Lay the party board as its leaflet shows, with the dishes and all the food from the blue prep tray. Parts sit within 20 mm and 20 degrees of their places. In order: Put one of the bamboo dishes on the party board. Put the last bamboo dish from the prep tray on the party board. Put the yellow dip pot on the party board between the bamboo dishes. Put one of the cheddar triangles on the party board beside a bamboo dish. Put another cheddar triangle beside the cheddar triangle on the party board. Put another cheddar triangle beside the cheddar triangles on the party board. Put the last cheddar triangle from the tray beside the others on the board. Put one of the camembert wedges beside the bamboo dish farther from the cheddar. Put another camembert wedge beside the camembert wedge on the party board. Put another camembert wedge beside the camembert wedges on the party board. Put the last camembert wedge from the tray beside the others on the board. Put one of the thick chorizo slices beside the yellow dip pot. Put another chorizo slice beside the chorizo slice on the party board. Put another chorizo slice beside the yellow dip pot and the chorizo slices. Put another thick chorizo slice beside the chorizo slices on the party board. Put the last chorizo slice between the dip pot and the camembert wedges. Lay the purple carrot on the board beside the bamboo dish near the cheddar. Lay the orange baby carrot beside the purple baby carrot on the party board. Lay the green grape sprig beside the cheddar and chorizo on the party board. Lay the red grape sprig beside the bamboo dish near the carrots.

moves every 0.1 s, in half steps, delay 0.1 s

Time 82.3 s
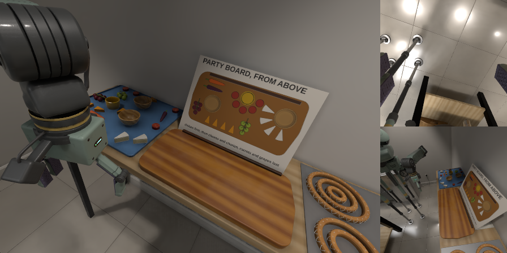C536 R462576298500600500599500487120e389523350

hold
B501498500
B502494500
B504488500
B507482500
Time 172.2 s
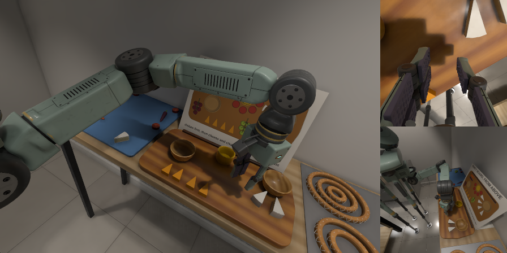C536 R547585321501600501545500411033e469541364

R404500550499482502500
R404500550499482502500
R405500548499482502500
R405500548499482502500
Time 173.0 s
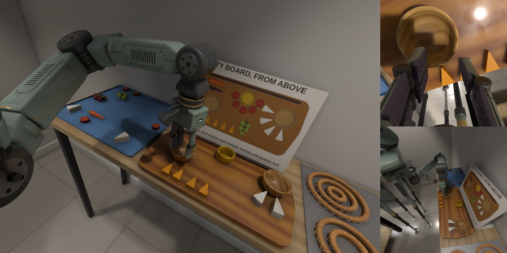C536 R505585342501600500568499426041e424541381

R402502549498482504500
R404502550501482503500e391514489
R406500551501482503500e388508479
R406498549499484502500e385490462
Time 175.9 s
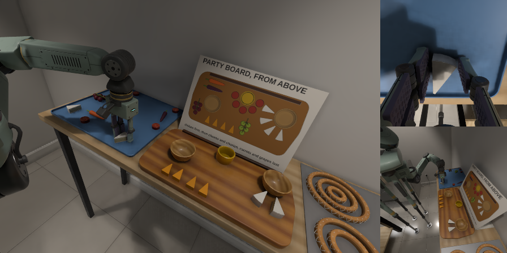C536 R457602366500600500589500454033e368550368

hold
hold
hold
R500500500500500500493
R500500500500500500504
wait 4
R503486499500498500500
R506470496500496500500
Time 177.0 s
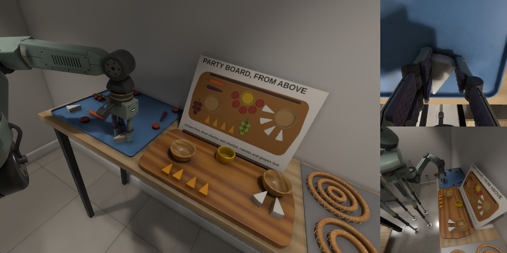C536 R457602366500600500589500454027e368550368

R522454490500486500500
R541444484500472500500
R562442476500458500500
R576446469500450500500e578452521
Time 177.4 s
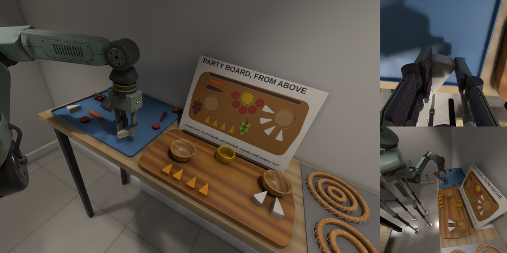C536 R462593364500600500594500465027e373542369

R581462467500446500500e589480532
R581480467499446497500e591492532
R579492468501446498500e588498528
R581498467501444498500e596508527
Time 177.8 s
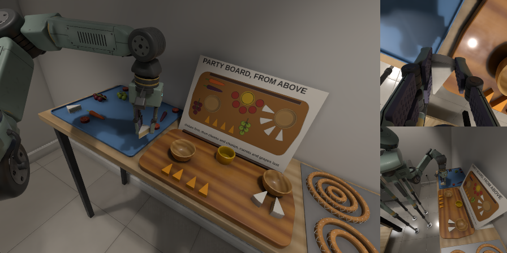C536 R479584358499600500600501504027e392535374

R579502468500446500500e592510521
R580502467499446497500e594512515
R580500467501446498500e588502506
R581500467501444498500e592506501
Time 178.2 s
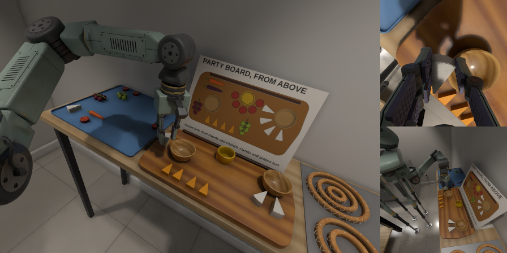C536 R500584349500600500587500549027e419536379

R579500468501446498500e585498493
R579500468501446498500e585500489
R581500469501446498500e586506485
R581502469501446498500e579496477
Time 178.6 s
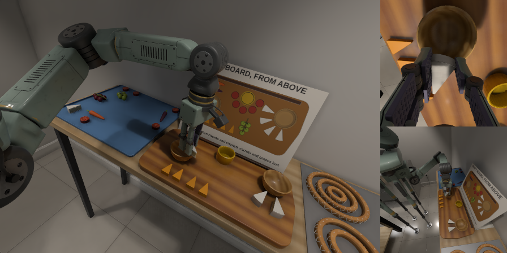C536 R515584343499600500563500577027e433536378

R579500468501446498500e576488469
R579500468501446498500e579508473
R581508467501444498500e580516471
R581518467500444500500
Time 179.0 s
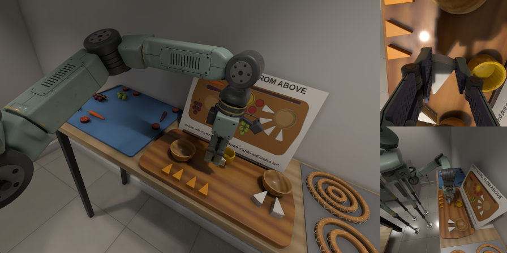C536 R533584336500600500527500596027e452537372

R581532467501446498500
R576544469501448498500
R565548475501456498500
R550544482501466498500
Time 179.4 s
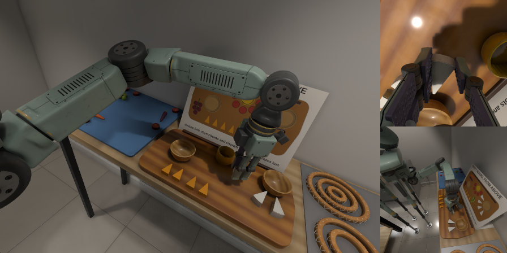C536 R553592328499600500482500598027e472540361

R528532491500480496500
R510518498499492497500
R502506501
R500502500500500500500
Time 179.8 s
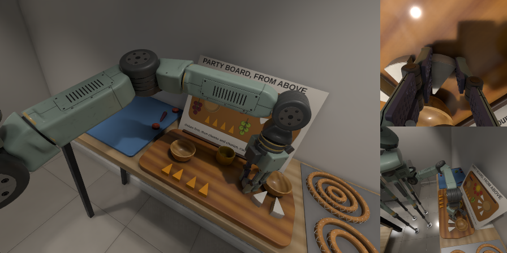C536 R558597326500600500469500595027e474542360

hold
hold
R500502500500500500514
R500500500500500500506
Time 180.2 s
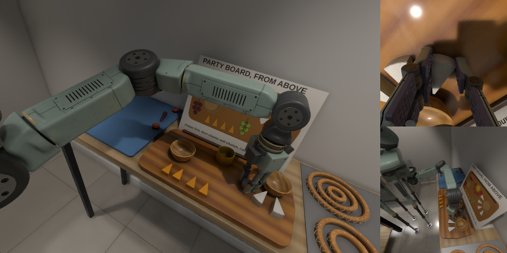C536 R558597326500600500469500595027e474542360

hold
hold
R500496500
R500490500
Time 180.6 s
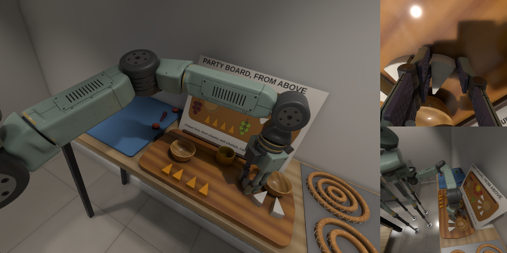C536 R558598326500600500469500595033e474542360

R499476502
R497458501
R484450506500498500500
R461454517500494500500
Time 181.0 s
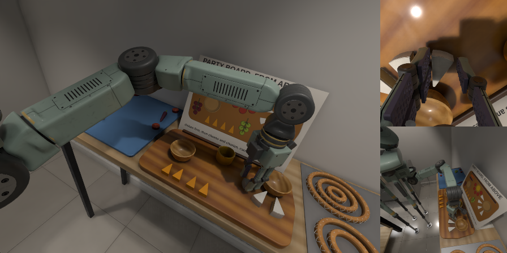C536 R557591326501600500469500595033e473538360

R438468529499492502500e447492537
R419486537499490502500e433512555
R407498543500488500508e418510557
R402500545500488500500
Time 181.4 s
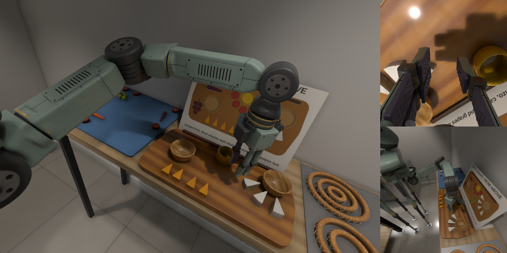C536 R545585332500600500464500593033e463537367

R400500544499488502500
R403500543501488503500
R405500544501488503500
R403500543499488502500
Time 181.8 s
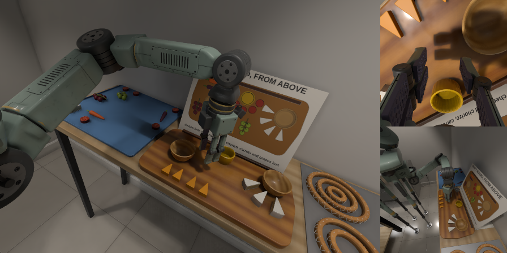C536 R524585341501600501455500589041e441537376

R403500543499488502500
R403500543498488504500
R403502543498486504500e397518507
R401502547499486502500
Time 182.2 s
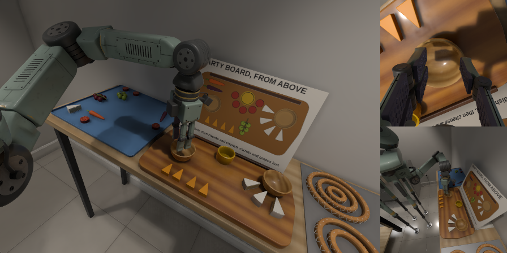C536 R499585352501600500446500584041e412539380

R402500545499488502500
R403500543499488502500
R400500544499488502500
R403500543499488502500
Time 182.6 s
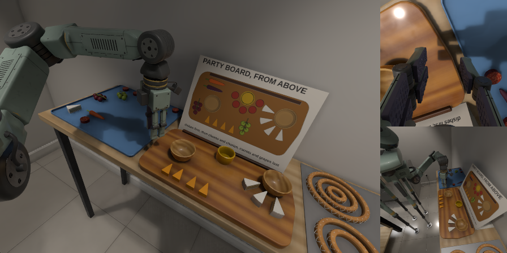C536 R481585360501600500439500579041e393542378

R402502545499488502500e399512457
R402502545501488503500e400500445
R402500545501488503500e404502440
R403500543500488500500e412492428
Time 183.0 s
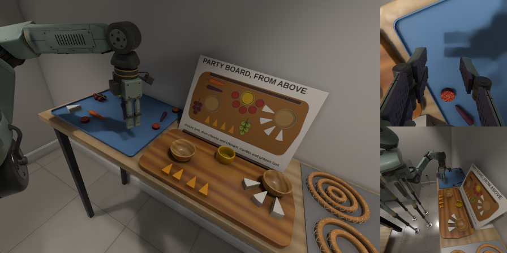C536 R459585369500600500432500573041e371545369

R403500543500488500500e421496428
R403500543501488503500e433506436
R403500543499486502500e441494428
R405500544499488502500e448494432
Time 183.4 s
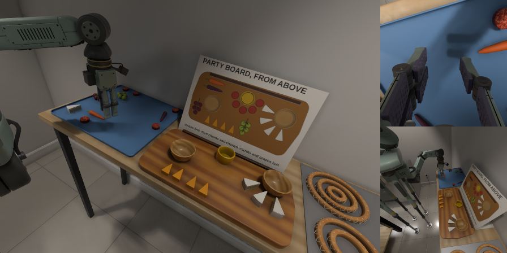C536 R437585379500600500426500567041e353546353

R405498542502488501500e458506443
R405500544502488501500e463490437
R402502545502488501500e471488440
R405502542501488503500
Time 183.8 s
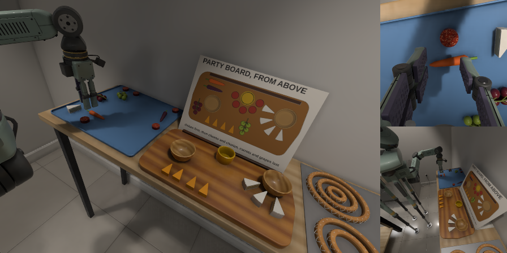C536 R416585388501600500419501559041e343544338

R413514539499488502500
R430530531500490500500
R452536522
R477534511502498501500
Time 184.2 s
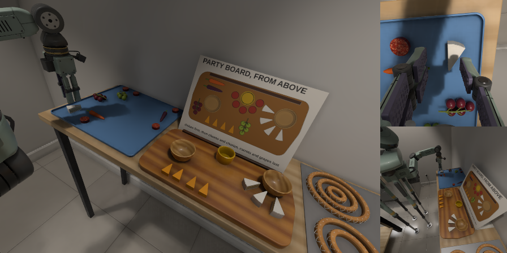C536 R397588396501600499415501552041e338548331

R494524504
hold
R500502500
hold
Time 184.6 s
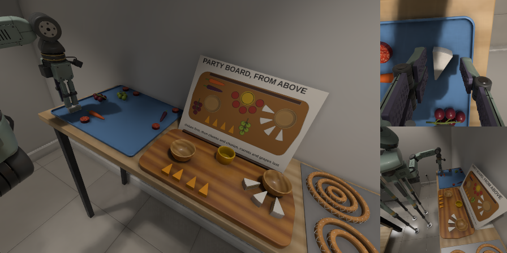C536 R394593398500600500414500551041e337551330

hold
R502500501500498500500
R502502501500496500500
R500512500
R500522500500498500500
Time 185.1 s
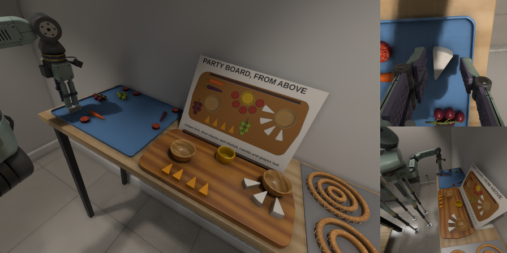C536 R394594398500600500413500550041e337551330

R500530500
R500534500
R500526500
R500516500
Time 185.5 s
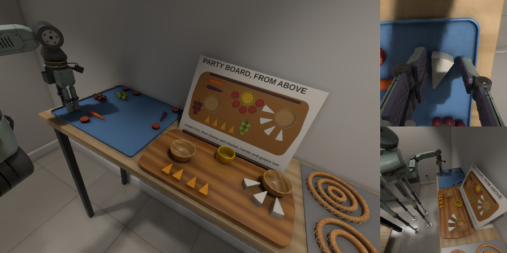C536 R394600398500600500413500549041e336553330

hold
hold
R500500500500500500480
hold
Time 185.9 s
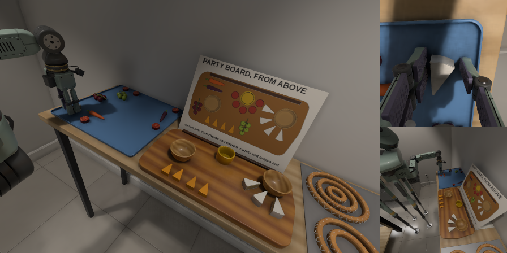C536 R394602398500600500413500549041e336554330

hold
hold
hold
hold
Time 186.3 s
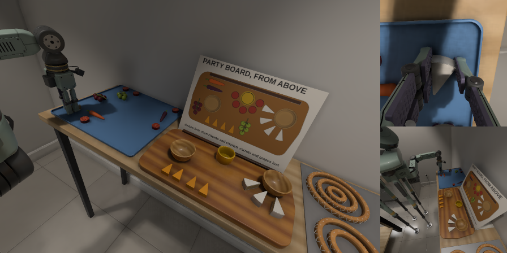C536 R394602398500600500413500549027e336555330

hold
R500500500500500500493
R500500500500500500504
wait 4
R500486500
R500472500
R505454498
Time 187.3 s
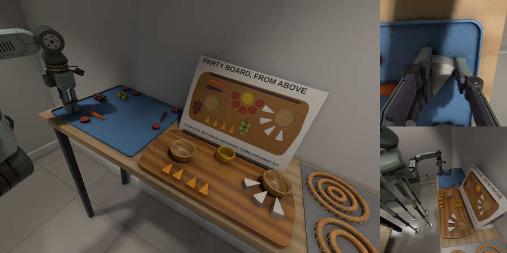C536 R394600398500600500413500549027e336553330

R513442495500502500500
R535440487499508502500
R560446480499516502500
R582462470500520500500
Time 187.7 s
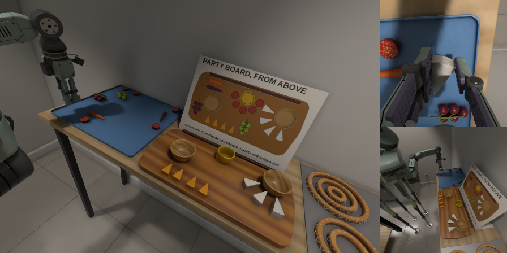C536 R397589397500600500414500551027e338548331

R596480465498522499500
R597492466498524499500
R600498465499524497500
R600500465501524498500
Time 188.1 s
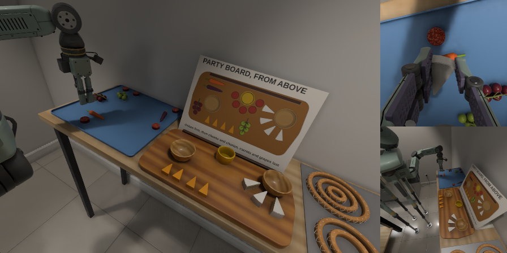C536 R417584390499600500424499565027e345542340

R598500464500524500500
R598500464498524499500
R603500464499524497500
R599500467501522498500
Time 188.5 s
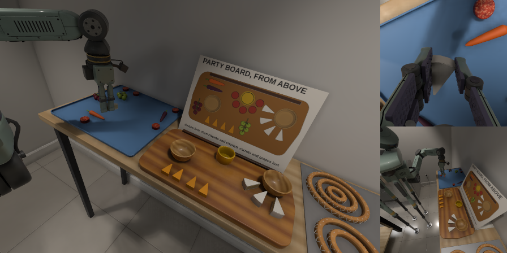C536 R440583382499600500438499578027e356537352

R600500465501524498500e577490558
R598500464499524497500e582518569
R598502464498524499500e590518566
R600502465500524500500e596496549
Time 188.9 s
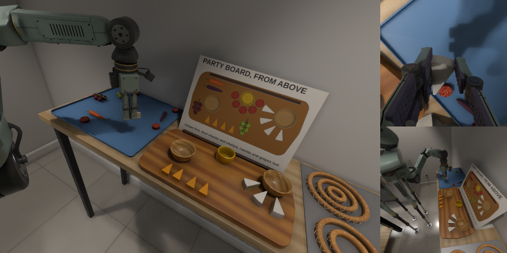C536 R464583373500600500455500589027e378537369

R603500464501524498500e599488538
R600500465501524498500e599494533
R600500465499524497500e608522539
R600500465499524497500e609524531
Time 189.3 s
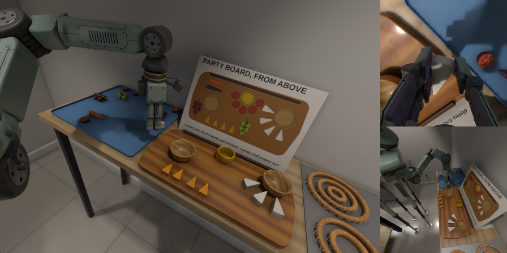C536 R484584366499600500470500595027e396535375

R600500465501524498500e608508515
R601500463501524498500
R600500465501524498500
R600500465501524498500
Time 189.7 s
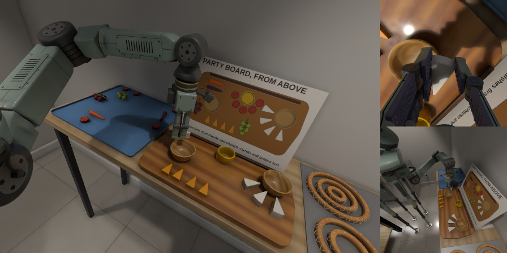C536 R506584358499600500488500599027e420538380

R600500465501524498500
R602500466501524498500
R599500467501524498500
R600500465501524498500
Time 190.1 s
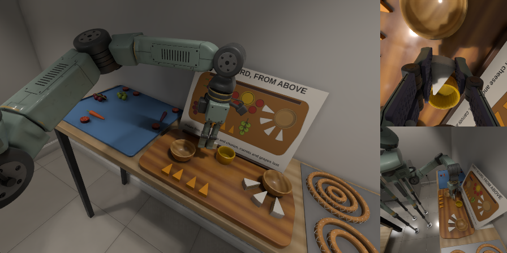C536 R531584350499600500508500600027e449538374

R599502467501522498500
R597508468499522497500
R591516470500522496500
R573530477502518496500
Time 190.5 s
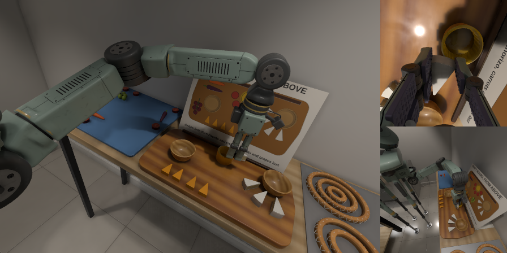C536 R550584343499600499524501597027e466540366

R551542484501512498500
R528548493501506498500
R508544502
R499532502
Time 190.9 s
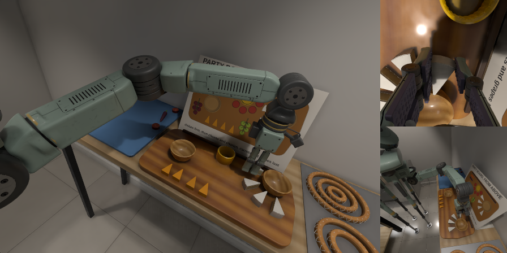C536 R563594338499600500533500594027e476546361

R498516504
R499506502
R500502500
hold
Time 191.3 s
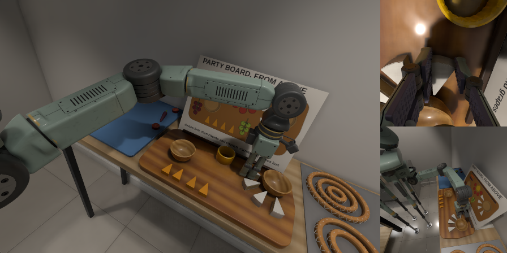C536 R562597339500600500533500594027e476547361

hold
R500500500500500500514
R500500500500500500506
hold
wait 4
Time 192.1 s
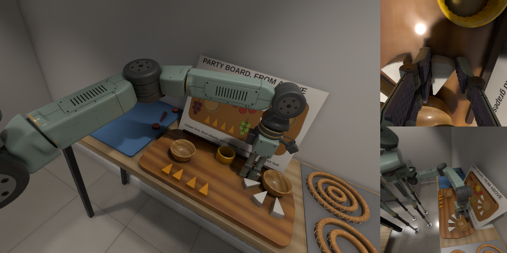C536 R562597339500600500533500594033e476547361

hold
R500496500
R500490500
R500476500
R499458502
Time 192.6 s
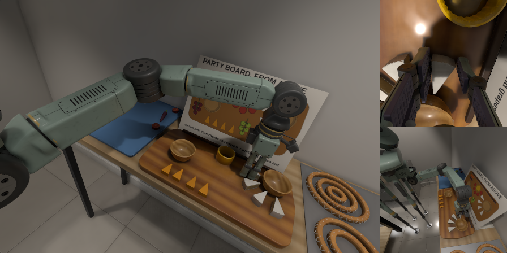C536 R562596339500600500533500594033e476546361

R488452507500502500500
R469454519500504500500
R446468535500506500500
R425484547500508500500
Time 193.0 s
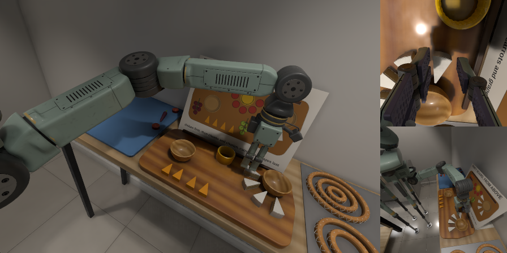C536 R559587341500600500534500594033e473542362

R416498553499510502511
R410500555499510502500
R409500557499510502500
R407500558499510502500
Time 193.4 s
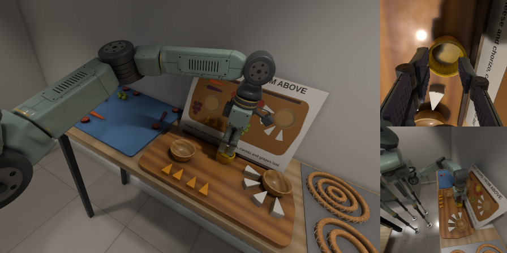C536 R542585352500600500541499591040e455541373

R408502556499510502500
R410502555499510502500e411516529
R409500557499510502500
R411500558499510502500
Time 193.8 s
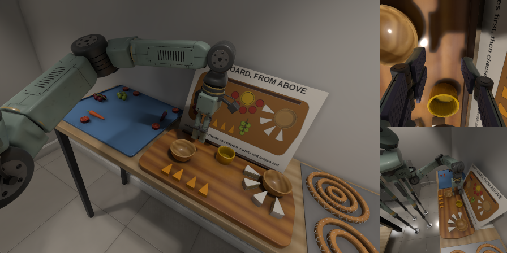C536 R519585365501600500549499587044e429543381

R409502557499510502500
R409500557499510502500
R410500555500510500500e408500494
R410504555500510500500e407488486
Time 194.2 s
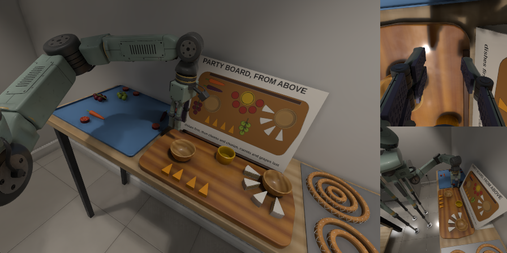C536 R501585376500600500554500584044e414546383

R419514551499510502500e418500486
R437530541499508502500
R456540528
R479536512
